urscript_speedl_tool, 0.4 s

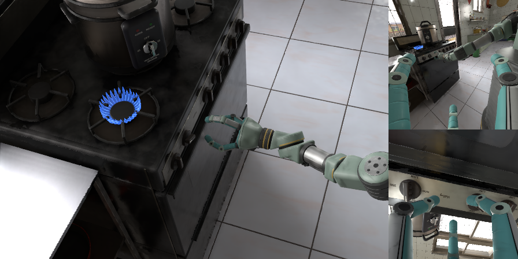R -68 1117 842, -93 0 36, -34 -31 -89, 57, tips 0 -37 146, 32 18 146, -32 19 146. L 411 927 195, -32 7 94, 86 -38 32, 142, tips 0 82 147, 71 -41 147, -71 -41 147. Camera 1948, -9 80 60, 99 11 0

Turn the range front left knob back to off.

speedl(in_tool([0.042, 0.111, 0.049, 0.00, 0.00, 0.41]), a=5) # right
rq_move(151) # right
set_thumb([0.000, 0.000, 0.000]) # right
set_index([0.000, 0.000, 0.000]) # right
set_middle([0.000, 0.000, 0.000]) # right
speedl(in_tool([0.000, 0.000, -0.001, 0.00, 0.00, 0.00]), a=5) # left
rq_move(0) # left
set_thumb([0.000, 0.000, 0.000]) # left
set_index([0.000, 0.000, 0.000]) # left
set_middle([0.000, 0.000, 0.000]) # left
